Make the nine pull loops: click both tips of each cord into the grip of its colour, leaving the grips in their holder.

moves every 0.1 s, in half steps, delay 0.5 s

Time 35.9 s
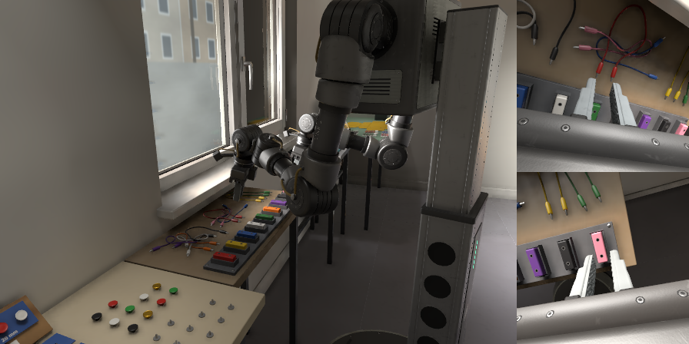C515 R534601587472595514543499590022e617573556 L480601526482595525528481594022e528573451

hold
hold
hold
L499512503496500495500
L494526507489500490500
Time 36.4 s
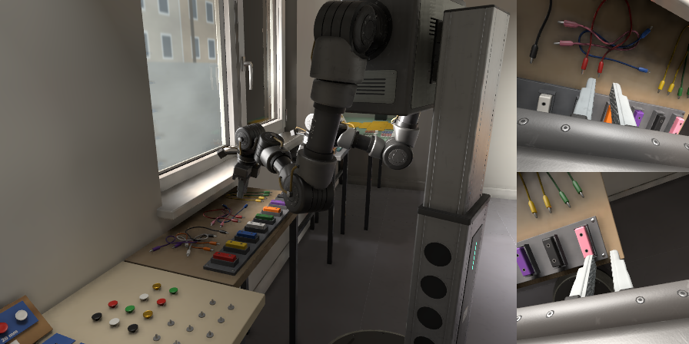C515 R538601589473595515546499589022e620573555 L482601530483595526532481593022e527573454

L491544513479500483500
R500500500 L488556517474500477500
L486562518471500476500
L490558516474500477500
L493548510482500480500
L497540504488500484500
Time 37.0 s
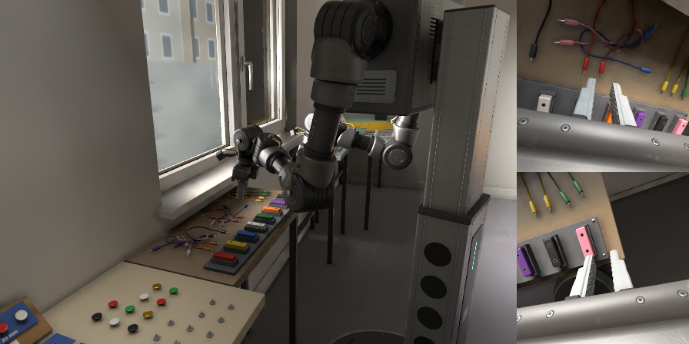C515 R538601589473595515546499589022e620573556 L481605531487597520531485594022e526572460

L498532501492500488500
L498522501497500493500
L500512500
L502504499
L500502500500500500500
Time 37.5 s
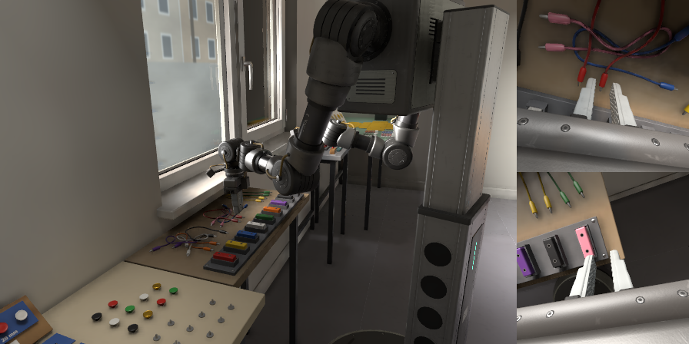C515 R538601589473595515546499589022e620573556 L478620535508600498529499596022e521566476

hold
hold
L500502500500500500478
hold
hold
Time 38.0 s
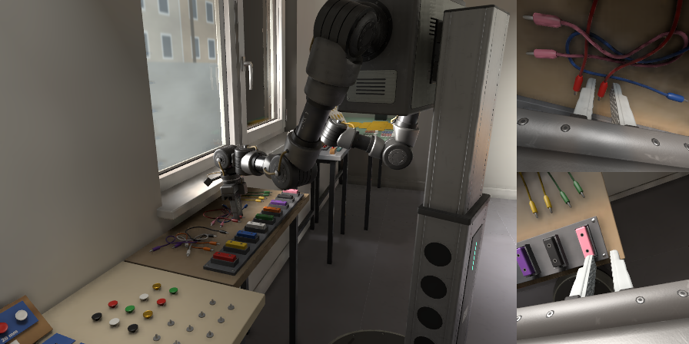C515 R538601589473595515546499589022e620573556 L478624535513599496529500596022e520565479

hold
hold
hold
L500500500
L502488499503500505500
L502474499505502511500
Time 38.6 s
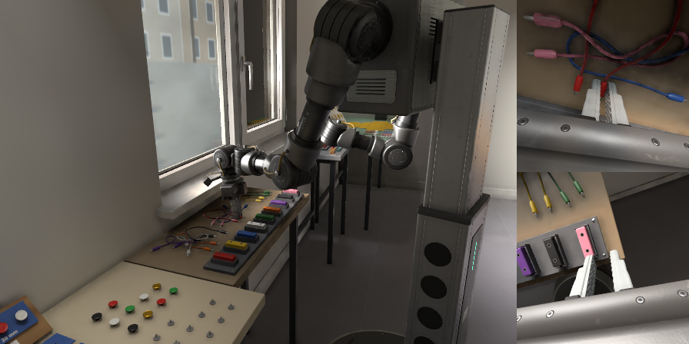C515 R538601589473595515546499589022e620573556 L478624535513599496529500596008e520565479

L500456500508506516500
L504444503514510520500
L506440504517514523500
L511440504520520524500
L510440507522522523500
L510442507522522523500
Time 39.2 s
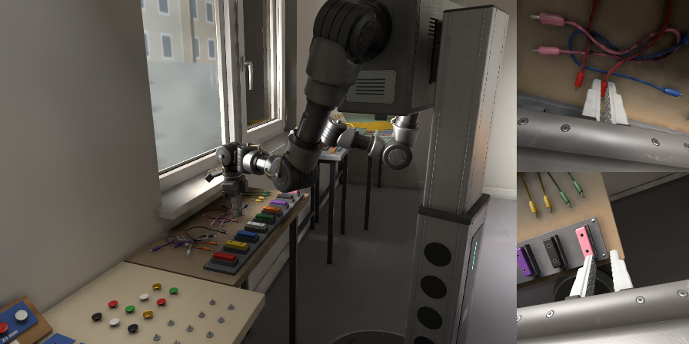C515 R538601589473595515546499589022e620573556 L478619535506600499531499595008e521567474

L510442507522520523500
L510442507522520523500
L511440508522520523500
L511440508521520521500
L510438507521522521500
